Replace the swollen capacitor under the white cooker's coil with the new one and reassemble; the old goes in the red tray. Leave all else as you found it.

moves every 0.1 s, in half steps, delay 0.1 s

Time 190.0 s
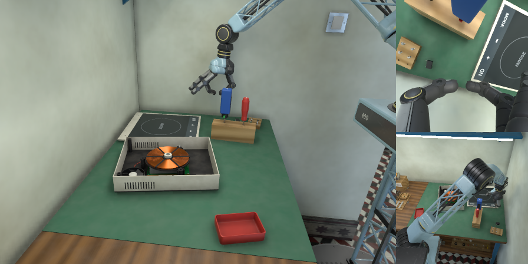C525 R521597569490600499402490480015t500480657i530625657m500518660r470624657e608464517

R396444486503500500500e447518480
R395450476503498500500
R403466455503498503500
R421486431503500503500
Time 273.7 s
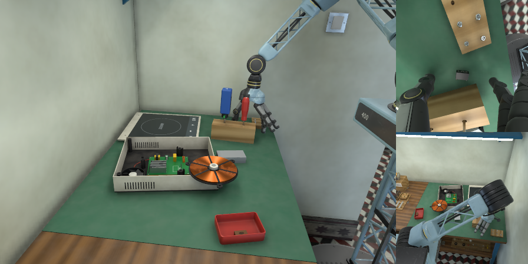C525 R564629547497599490583497445149t500413678i530625657m500585680r470625657e640471535

hold
hold
Rt500502500m500497500
Rt500506500m500494500
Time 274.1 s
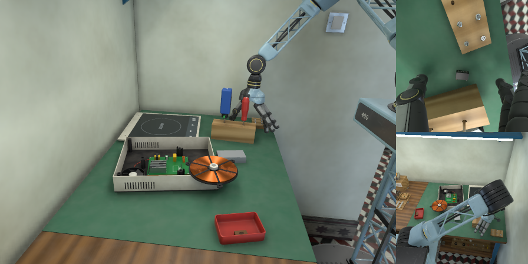C525 R564629547497599490583497445152t500409676i530625657m500588679r470625657e640471535

Rt500509500m500491500
Rt500510499m500490499
Rt500510499m500490499
Rt500508499m500490499
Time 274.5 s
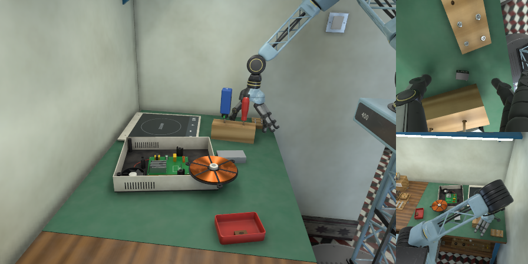C525 R564629547497599490583497445130t500422676i530625657m500575678r470625657e640471535

Rt500507500m500490500
Rt500506500m500489500
Rt500507500m500489500
Rt500507500m500489500
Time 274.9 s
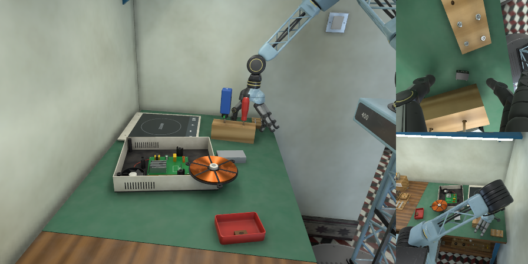C525 R564629547497599490583497445112t500428676i530625657m500563678r470625657e640471535

Rt500508500m500489500
Rt500508500m500488500
Rt500509500m500488498
Rt500509500m500488493
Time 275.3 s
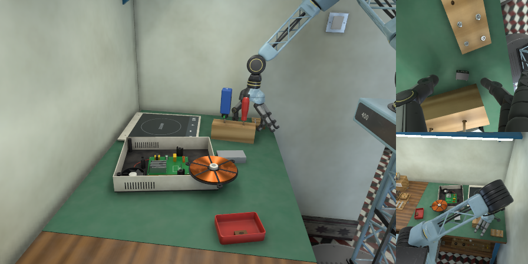C525 R564629547497599490583497445087t500438676i530625657m500548677r470625657e640471535

Rt500509500m500489488
Rt500509500m500489485
Rt500509500m500491489
Rt500509497m500496494
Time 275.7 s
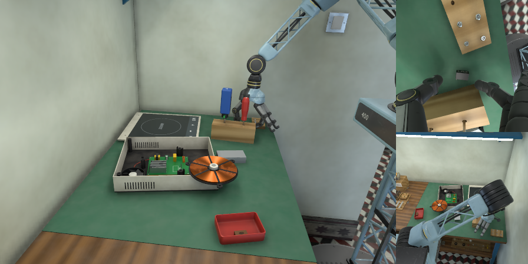C525 R564629547497599490583497445065t500446676i530625657m500534662r470625657e640471535

Rt500510492m500497498
Rt500511487
Rt500511484
Rt500510489
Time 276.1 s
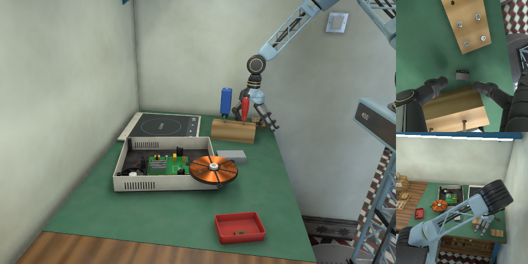C525 R564629547497599490583497445046t500462662i530625657m500532660r470625657e640471535

Rt500506499i500499501m500492497r500498502
Rt500495505i500500499m500499500r500501500
Rt500497500m500501501
Rt500501496i500501499
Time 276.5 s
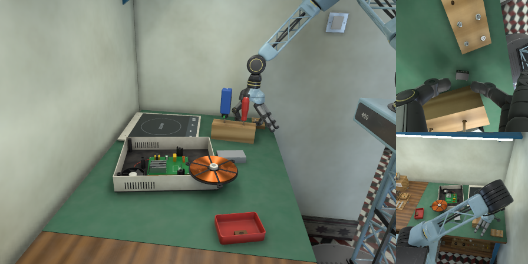C525 R564629547497599490583497445044t500462662i530622660m500529660r470625656e640471535

Rt500504497i500502498m500495498r500498502
Rt500509498i500499501m500486494r500495504
Rt500501499i500504497m500502500r500501499
Rt500501499m500506502
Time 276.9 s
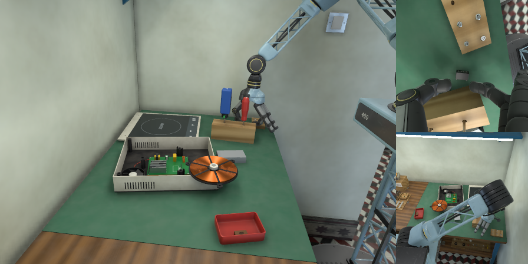C525 R564629547497599490583497445034t500468658i530621660m500525658r470622659e640471535

Rt500498499m500509503
Rt500499500i500503497
Rt500498500m500503501
Rt500497500m500504500
Ri500504497m500503500
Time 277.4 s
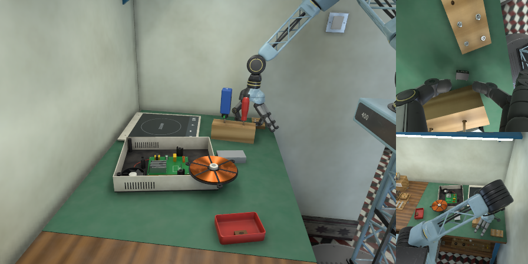C525 R564629547497599490583497445043t500466658i530622660m500532660r470625657e640471535

Rm500502500
Ri500502498
hold
hold
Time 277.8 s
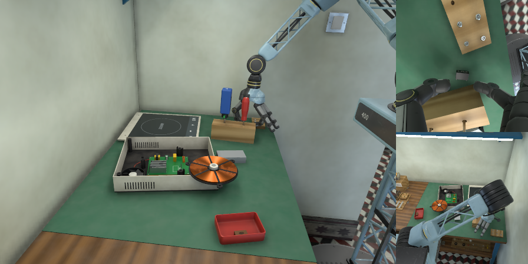C525 R564629547497599490583497445047t500464658i530625657m500534660r470625657e640471535

hold
R503510497500504500500
R506522497500506500500
R503526497
R501526499
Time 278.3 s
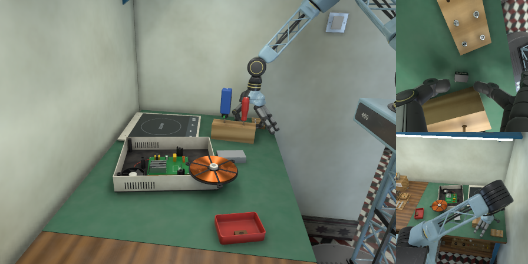C525 R565633546496599490582497442047t500464658i530625657m500534660r470625657e638473536

R500522500
R500516500
hold
hold
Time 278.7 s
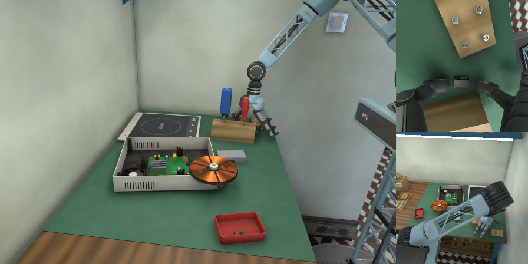C525 R565636546496599490582497443047t500464658i530625657m500534660r470625657e637475537

hold
R500502500
R500504500499502499500
hold
R500502500
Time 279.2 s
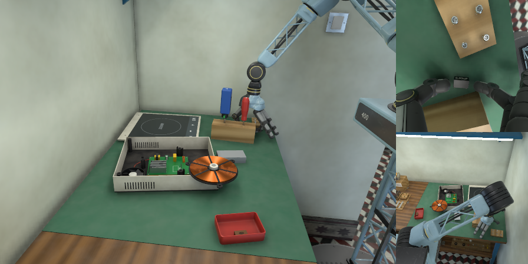C525 R565636546497599490581496442047t500464658i530625657m500534660r470625657e637476537

R500504500
hold
R501504499
hold
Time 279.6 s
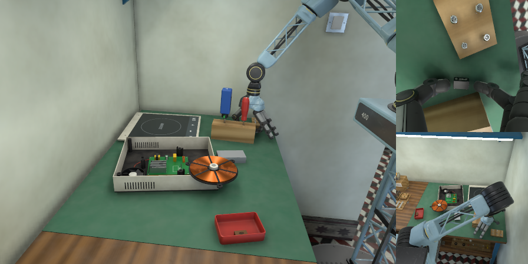C525 R565637546497599490581496442047t500464658i530625657m500534660r470625657e636476537

R499504499
hold
R500504500
hold
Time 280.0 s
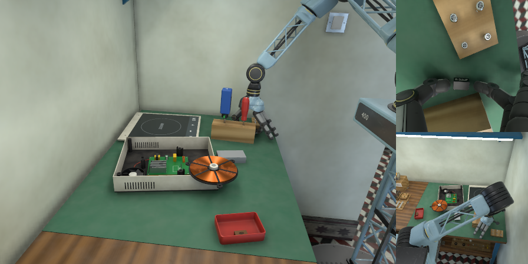C525 R565638546497599490581497442047t500464657i530625657m500534660r470625657e636477537

R501502499
R500500500
Rt500499501
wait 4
R501500499503500500500t500502500m500497500
R501502499506500503500t500500501m500499500
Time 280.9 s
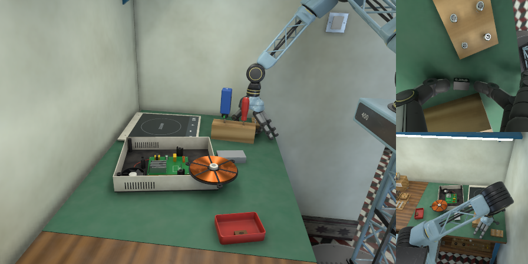C525 R565638546497600491581497442046t500464658i530625657m500534660r470625657e635476537

R501502499506500503500t500502500i500496503m500496499r500497503
R501500499504500502500t500502499i500493506m500496498r500493506
Ri500493506m500496499r500493506
Rt500504499i500492506m500495499r500492506
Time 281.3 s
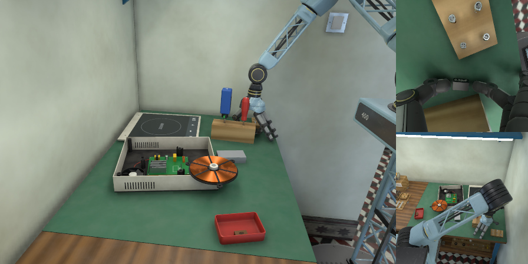C525 R565638546495600494581500442041t500465657i530622660m500530659r470621661e634474535

Rt500504500i500492506m500496500r500492506
Ri500492506r500492506
Rt500503500i500492506m500497500r500492505
Rt500503500r500493505
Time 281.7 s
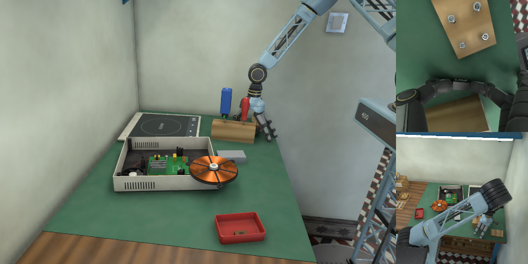C525 R565638546496600493581499442033t500469657i530619662m500526658r470614666e634474535

Ri500492506m500497500
Rt500503500r500493504
Rt500503499i500492506m500497499r500495503
Rt500503499m500497499
Rt500503499m500496499r500493504
hold
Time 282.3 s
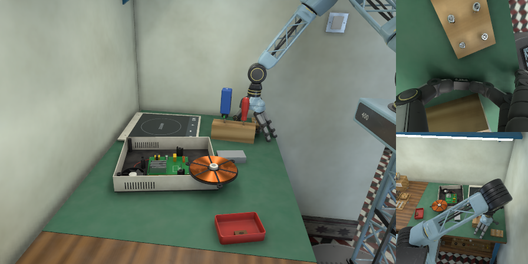C525 R565638546497600493581498442029t500471657i530616664m500524659r470610668e634475536

Ri500492506
R500500500500500500500t500503499r500492505
Rm500496499
hold
hold
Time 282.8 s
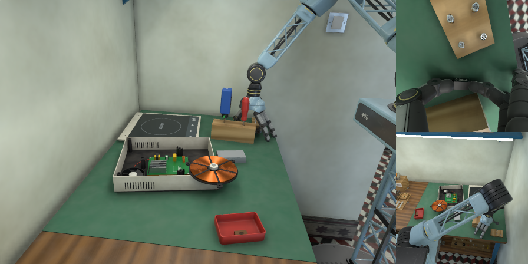C525 R566637545498600492581497442029t500472657i530613666m500524659r470606671e634475536

R500500500500500500500
hold
hold
hold
R500500500500500500500
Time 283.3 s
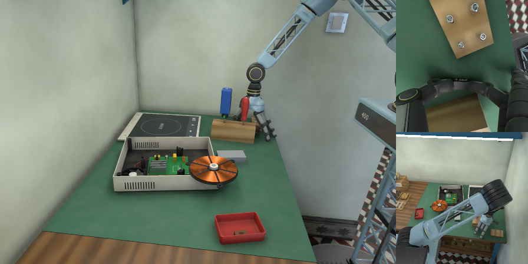C525 R566637545499600491581495442029t500472657i530612668m500524659r470605672e634475536

hold
hold
hold
R497504503504500507500i500499501
R493506504508500512500t500501500m500498500r500499500
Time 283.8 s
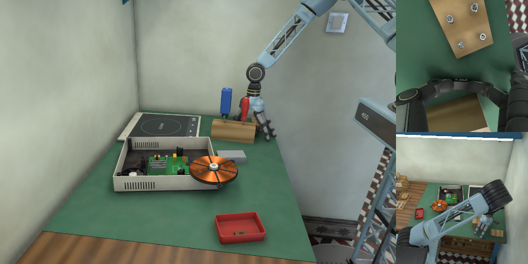C525 R566637545499600491581496442029t500472657i530611668m500524659r470604672e634475536

R494510503t500499500i500498501m500501500r500499501
R499514501i500497502
R500514500503500506500t500499500
Rt500499500i500496503m500501500r500496502
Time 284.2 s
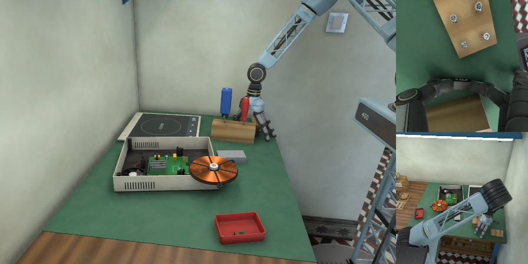C525 R565638546497600492582498442032t500470658i530616664m500525659r470609669e634475536

Rt500497500m500502500r500497502
Ri500495504m500503500r500496502
Ri500494504m500502500r500493504
Rt500499500i500492506
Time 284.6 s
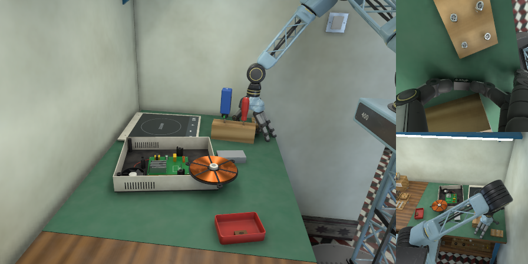C525 R565638546497600492582497442036t500468658i530616664m500527660r470609669e634476536

Rt500504500i500507494m500499500r500515489
Rt500507500i500509492m500496500r500516488
Rt500506500r500515488
Rm500496501
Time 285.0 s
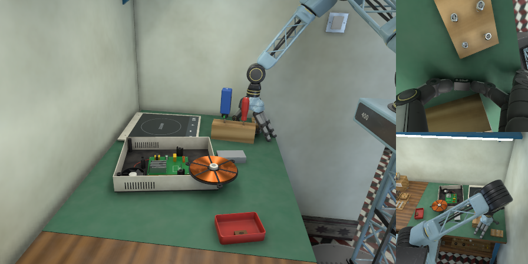C525 R564638546496600493582499442030t500472657i530620661m500526660r470621660e634475536

Rt500499500m500499500r500503497
Rt500501499i500501499m500496498r500500499
Ri500497502r500497503
Rt500503499i500494504m500495498r500495504
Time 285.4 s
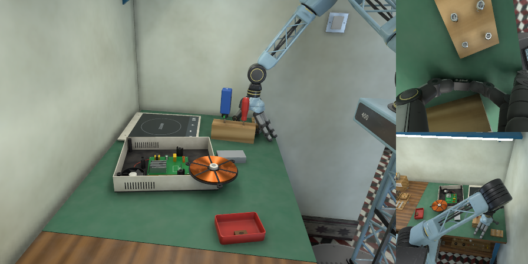C525 R565638546496600493582499442030t500472657i530620661m500525659r470617663e634475536

Ri500493505m500496499r500496503
Ri500494505r500496503
Ri500494505m500496499r500495503
Rr500495503
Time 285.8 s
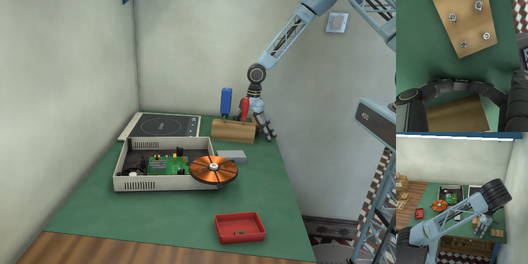C525 R565638546497600493582498442029t500472657i530618663m500525660r470614666e633475536

R499502501
R499498501i500493505m500495499r500492505
R499494501
R499488501t500503499r500492505
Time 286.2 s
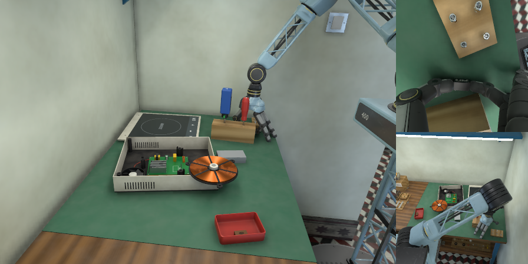C525 R565637546496600493582499442029t500472657i530617664m500524660r470611668e634474535

R499486501i500494504r500493504
R500484500i500494504r500494503
R500480500i500494504r500496502
R501480501
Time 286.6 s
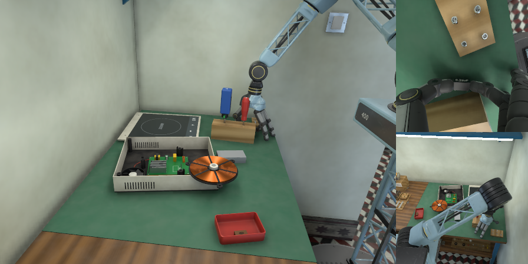C525 R565633546494600494581501442029t500472658i530608670m500524660r470602673e636471534

R501488501
R500496500
hold
hold
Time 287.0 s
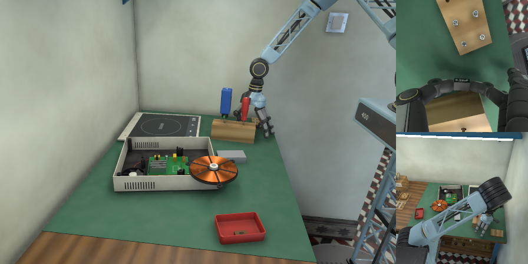C525 R565632546494600494581502442029t500472658i530606671m500524660r470601673e637470533

R521488497
R543474494
R559462490
R566458486
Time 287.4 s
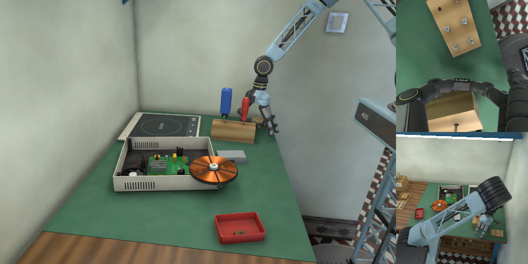C525 R573627545494600494581502442029t500472658i530606671m500524660r470601673e643464531

R564458475
R553464457
R532476434
R511486417
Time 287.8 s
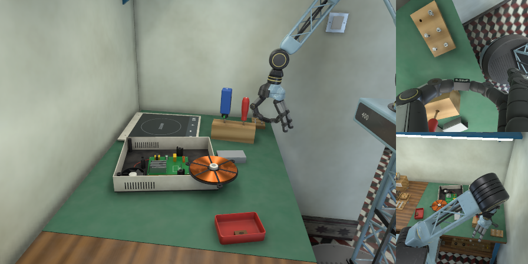C525 R584619536493600495581502442029t500472658i530606671m500524660r470601673e650454523

R496492406
R491496403
R485496403500496500500
R478492404499494499500
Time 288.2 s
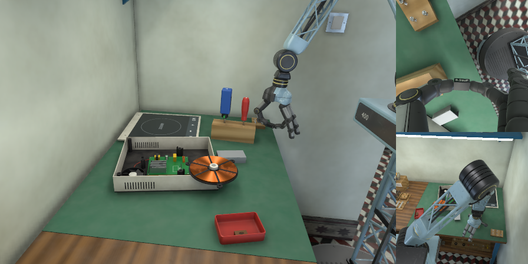C525 R581618512494600495582502443029t500472658i530606671m500524660r470601673e639446513

R469490406500494497500
R465488410500492497500
R458486411499490499500
R453484415500488500500
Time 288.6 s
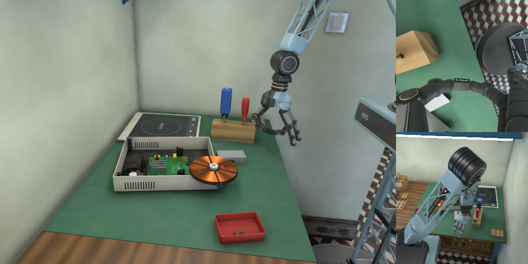C525 R574615495495600495585501448029t500472658i530606671m500524660r470601673e627441503

R450484418500488500500
R448484418501486499500
R448484418500486497500
R446486419499488499500
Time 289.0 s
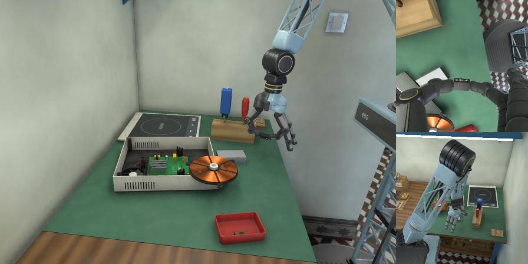C525 R563612477497600496590501456029t500472658i530606671m500524660r470601673e616439493

R442488423500488500500
R437490425501486499500
R432494427501486499500
R428498433500486500500
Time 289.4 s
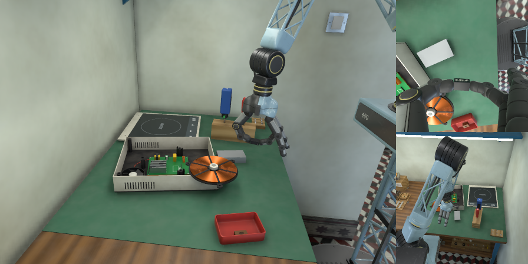C525 R549609460498600496594500465029t500472658i530606671m500524660r470601673e605441487

R425500438500486500500
R422504441500486500500
R418506445500488500500
R418508450501488501500
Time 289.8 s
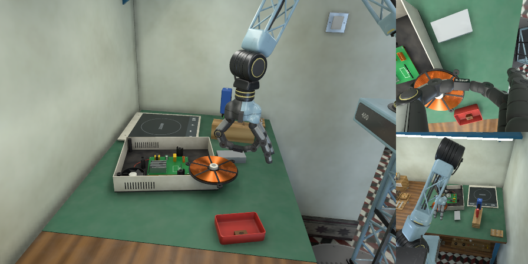C525 R532610447500600496597499475029t500472658i530606671m500524660r470601673e592448484

R423508456501488501500
R435508461501490501500
R452506471501492501500
R467504481
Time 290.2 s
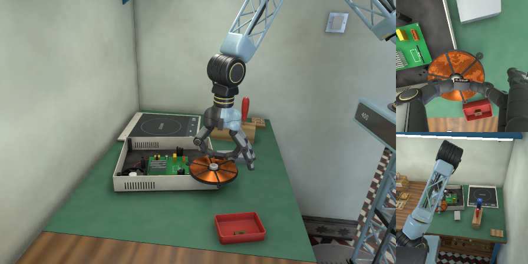C525 R518612439500600498599500483029t500472658i530606671m500524660r470601673e581455482

R483502491500498500500
hold
hold
hold
